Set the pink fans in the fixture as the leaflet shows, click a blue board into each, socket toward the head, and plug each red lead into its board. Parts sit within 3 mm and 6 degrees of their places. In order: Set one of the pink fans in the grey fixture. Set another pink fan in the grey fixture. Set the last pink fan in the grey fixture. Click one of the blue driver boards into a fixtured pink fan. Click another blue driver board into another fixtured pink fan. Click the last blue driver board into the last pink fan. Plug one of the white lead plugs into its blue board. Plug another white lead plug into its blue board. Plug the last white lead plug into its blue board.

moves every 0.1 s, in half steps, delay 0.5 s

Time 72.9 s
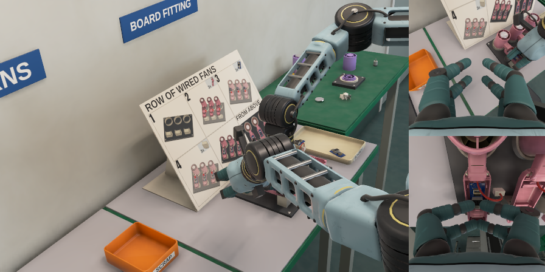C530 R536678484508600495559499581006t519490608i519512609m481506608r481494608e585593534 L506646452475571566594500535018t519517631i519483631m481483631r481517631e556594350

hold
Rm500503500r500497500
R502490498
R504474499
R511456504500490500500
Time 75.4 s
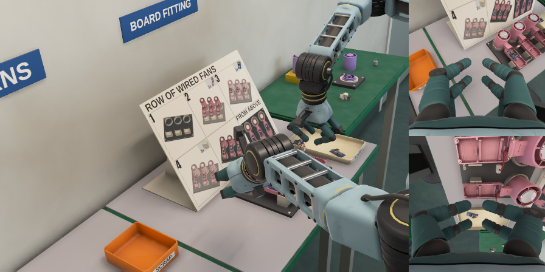C530 R563663520506599513411500545015t518485609i519516609m481516609r481484609e607580564 L506646452475571566594500535018t519517631i519483631m481483631r481517631e556594350

R543528559504422499500
R540542557502426498500
R535558550502432498500
R528564536502450500500
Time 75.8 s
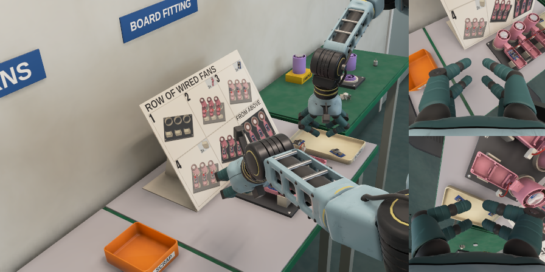C530 R569664529500599516400500505015t519485609i519516609m481516609r481484609e618578570 L506646452475571566594500535018t519517631i519483631m481483631r481517631e556594350

R518560522502470500500
R508542510502486500500
R504522503
hold
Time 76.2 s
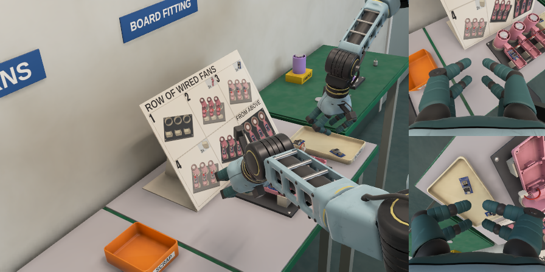C530 R576671539493599515408500460015t519485609i519516609m481516609r481484609e630581576 L507646452475571566594500535018t519517631i519483631m481483631r481517631e556594350

hold
hold
hold
hold
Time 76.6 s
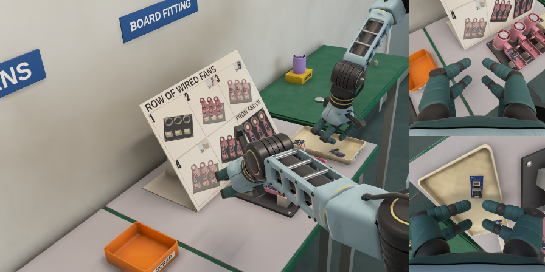C530 R578680542491598515415501448015t519485609i519516609m481516609r481484609e631585577 L506646453475571566594500535018t519517631i519483631m481483631r481517631e556594350

hold
R502512498
R502526498
R502534498
R502530498498500502500
R502520498
hold
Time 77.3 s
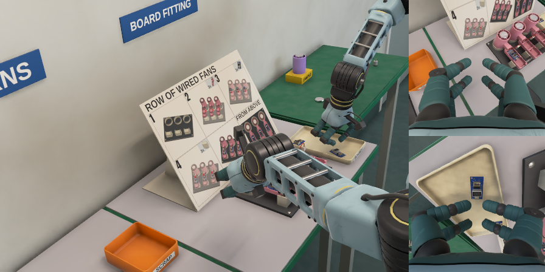C530 R578680542491598515415501448015t519485609i519516609m481516609r481484609e631585577 L507646452475571566594500535018t519517631i519483631m481483631r481517631e556594350

hold
hold
Rt500504500i500496500m500495500r500505500
hold
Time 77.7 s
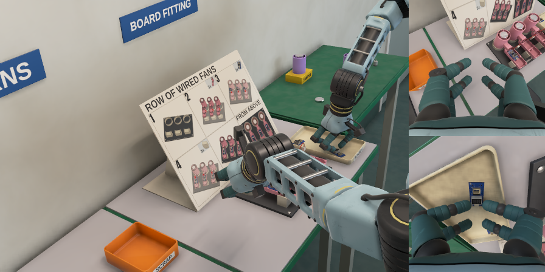C530 R578686541491599515415500448015t519485609i519516609m481516609r481484609e629588576 L506646453475571566594500535018t519517631i519483631m481483631r481517631e556594350

Rt500504501i500496501
Rt500501500m500495500r500505500
Rt500499500i500501500m500495500
Rr500505501
Rm500495500r500505500
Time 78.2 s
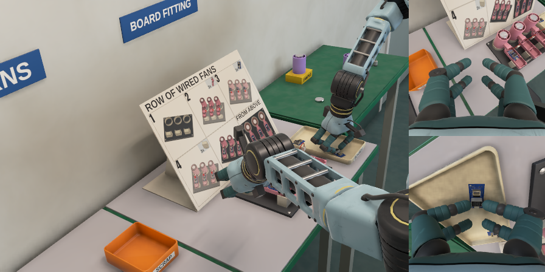C530 R578686541491599514415500448011t519487609i519514609m481514609r481486609e629588576 L507646452475571566594500535018t519517631i519483631m481483631r481517631e556594350

Rt500502499i500497499m500499499r500501499
R502498500t500503498i500495497m500498497r500502497
R502482500m500498497e500488498
R500464498502504500500t500502499i500496498m500497498e506478501
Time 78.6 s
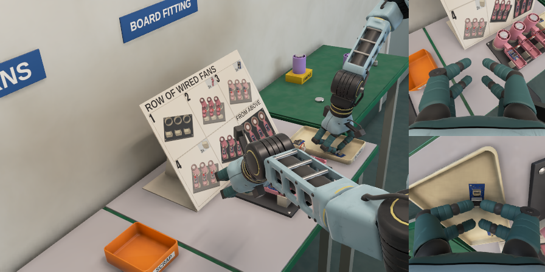C530 R578686541491599514415500448009t518487609i519513609m481508609r481492609e629588576 L507646452475571566594500535018t519517631i519483631m481483631r481517631e556594350

R496440489502520500500t500502499i500496498r500503498e500470498
R490428478500540500500t500503499i500495498m500496498e491472494
R485430464500558500500i500495497r500504497e470474486
R480444457500570500500t500504498i500494497m500495497r500505497e455480481
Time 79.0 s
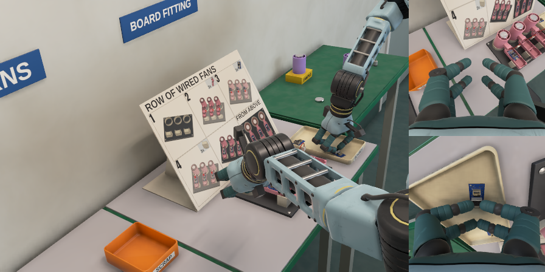C530 R578685541491599514415500448006t518489608i519511608m481507608r481494608e629588576 L507646452475571566594500535018t519517631i519483631m481483631r481517631e556594350

R476460455500578500500t500505497i500493495r500505496
R474474454500580500500i500492495m500494496r500506496
R477484453500580500500t500506496
R477490453498580502500i500491494m500493495r500507495
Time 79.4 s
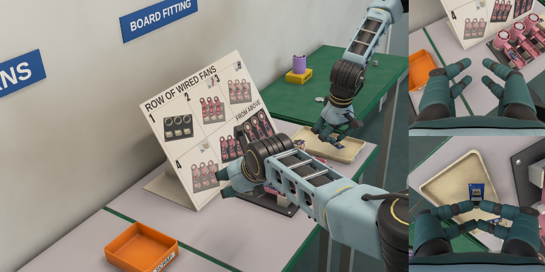C530 R576674538494598516406500465006t519489608i519511608m481506608r481494608e628583575 L507646453475571566594500535018t519517631i519483631m481483631r481517631e556595350

R479492453498580502500
R478494455500580502500
R476496455500580502500e454506466
R476498455500580502500
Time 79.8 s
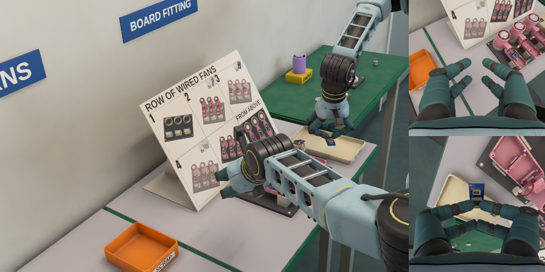C530 R572669530503598518401500513006t519489608i519511609m481505607r481494608e618582571 L506646452475571566594500535018t519517631i519483631m481483631r481517631e556594350

R476500455498580502500i500490493
R478500455498580502500
R478500455500580502500
R478500455500580500500
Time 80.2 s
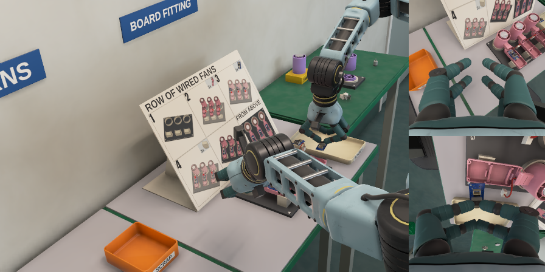C530 R567668522510598515419500558006t519489608i519511609m481505607r481494607e609583566 L506646452475571566594500535018t519517631i519483631m481483631r481517631e556594350

R478500455500580500500
R478500455500580502500
R478500457500580502500
R480502455500580502500e480504478
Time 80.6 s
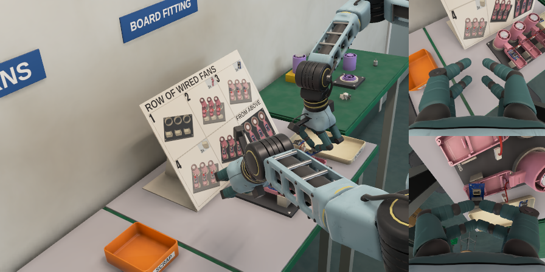C530 R563668514516598508456500590006t519489608i519511609m481505607r481494607e603585561 L506646452475571566594500535018t519517631i519483631m481483631r481517631e556594350

R480504455498580502500
R479508459500576502500
R475518471500564502500
R470528486500550502500
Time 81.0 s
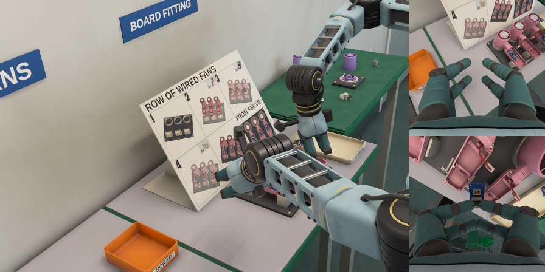C530 R558668505518598500504499600006t519489608i519511609m481505607r481494607e599588557 L506646452475571566594500535018t519517631i519483631m481483631r481517631e556594350

R471532501500530502500
R476530510
R486520509
Rt500504498i500492495m500496497r500505497
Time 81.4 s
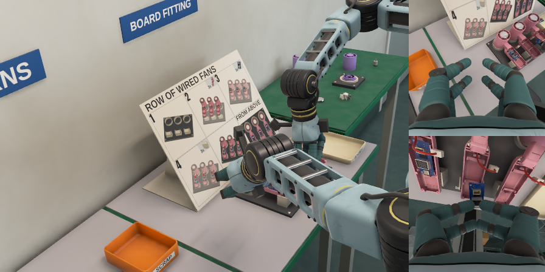C530 R554669498516598492548499588006t519489608i519511609m481505607r481494607e596589554 L506646452475571566594500535018t519517631i519483631m481483631r481517631e556594350

Rt500502499i500495497m500498499r500502499
hold
hold
Rt500503498r500503498
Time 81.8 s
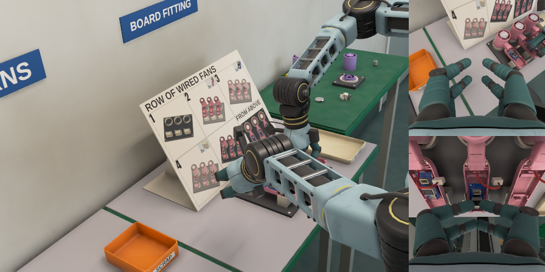C530 R549675499514599490559500581006t519489608i519511609m481505607r481494607e595592552 L506646452475571566594500535018t519517631i519483631m481483631r481517631e556594350

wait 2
R499502504498500498500
R497508507496500497500
R497512507
R497516506
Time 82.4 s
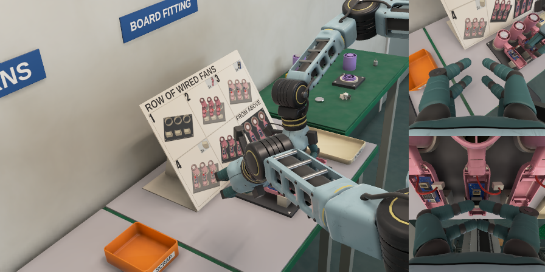C530 R549675499514599490559500581006t519489609i519511609m481506608r481494608e595592552 L506646452475571566594500535018t519517631i519483631m481483631r481517631e556594350

R502520502
R502522500
R502528500i500494497m500496498r500504498
R502532502t500504499m500495497r500505497 L500500502
R502530502498498498500t500504499i500492498m500495496r500506496
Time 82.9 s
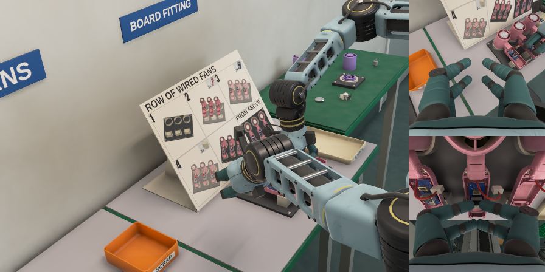C530 R548677500515598489559500581006t519489609i519511609m481506608r481494608e594594551 L506646452475571566594500535018t519517631i519483631m481483631r481517631e556594350

Rt500505499i500491497m500494495r500507495
R503518505i500490497m500493494r500507494
R503508505r500507494
R504500503
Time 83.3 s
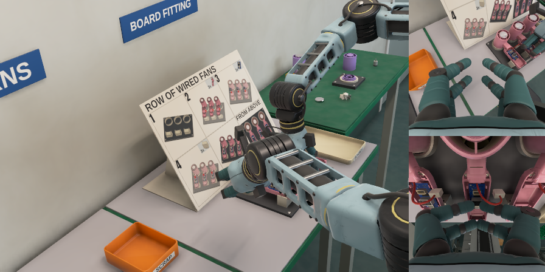C530 R548678499514598489559501581006t519489607i519512606m481506608r481494608e594595551 L507646452475571566594500535018t519517631i519483631m481483631r481517631e556594350

R504494503t500506499
R502494502
hold
R504498501t500506496i500490494
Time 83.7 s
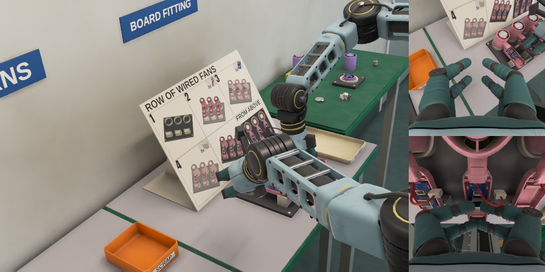C530 R548678499513599490558501581006t519489606i519512606m481505608r481494608e594595551 L507646452475571566594500535018t519517631i519483631m481483631r481517631e556594350

hold
hold
hold
hold
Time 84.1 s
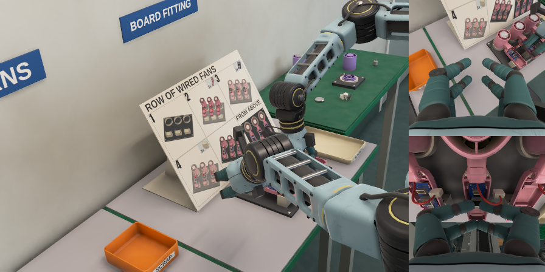C530 R548677500515598489558500581006t519489609i519511609m481505607r481494608e594594551 L506646452475571566594500535018t519517631i519483631m481483631r481517631e556594350

Rt500503498i500495497m500496498r500504498
Rt500501500i500501500m500501500r500501500
Rt500498500i500502500m500502500r500498500
Rt500495500i500505500m500504499r500496499
Rt500493500m500508500r500491500
Rt500497500
Rm500506501
hold
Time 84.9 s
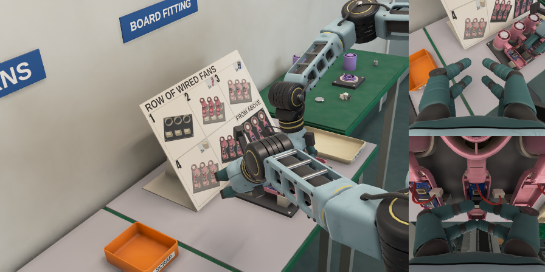C530 R548677500515598489558500581006t519489609i519512609m481507608r481494609e594594551 L506646452475571566594500535018t519517631i519483631m481483631r481517631e556594350

R502490500
R504474499r500499500
R509452508500502500500
R513432525498502502500
